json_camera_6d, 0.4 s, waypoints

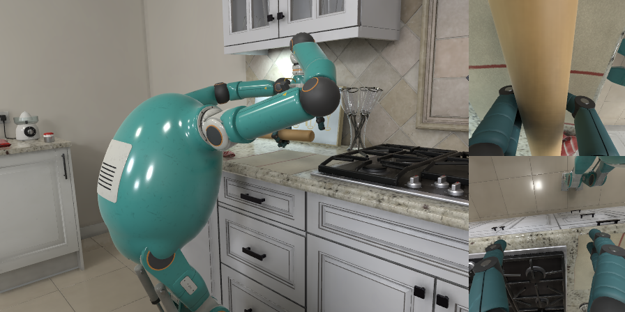R 210 -100 1169, 4 98 19, -60 -13 79, 126, tips 0 -75 146, 12 74 147, -12 74 147. L 194 -49 1570, 0 97 23, -78 14 -61, 0, tips 0 0 140, 12 -3 143, -12 -2 145. Base. Camera 1242, -3 -98 -19
{"right": {"position": [0.210, -0.100, 1.169], "rotation": [-0.799, 0.140, -0.585, -0.600, -0.129, 0.789], "gripper": 0.126, "thumb": [0.000, -0.075, 0.146], "index": [0.012, 0.074, 0.147], "middle": [-0.012, 0.074, 0.147]}, "left": {"position": [0.194, -0.049, 1.570], "rotation": [0.627, 0.177, -0.759, -0.779, 0.144, -0.610], "gripper": 0.000, "thumb": [0.000, 0.000, 0.140], "index": [0.012, -0.003, 0.143], "middle": [-0.012, -0.002, 0.145]}, "base": [0.000, 0.000, 0.000]}

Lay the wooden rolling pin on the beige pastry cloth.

{"right": {"position": [0.210, -0.100, 1.169], "rotation": [-0.799, 0.140, -0.585, -0.600, -0.129, 0.789], "gripper": 0.126, "thumb": [0.000, -0.075, 0.146], "index": [0.012, 0.074, 0.147], "middle": [-0.012, 0.074, 0.147]}, "left": {"position": [0.195, -0.015, 1.579], "rotation": [0.633, 0.183, -0.753, -0.775, 0.143, -0.616], "gripper": 0.000, "thumb": [0.000, -0.017, 0.129], "index": [0.012, 0.012, 0.135], "middle": [-0.012, 0.012, 0.138]}, "base": [0.000, 0.000, 0.000]}
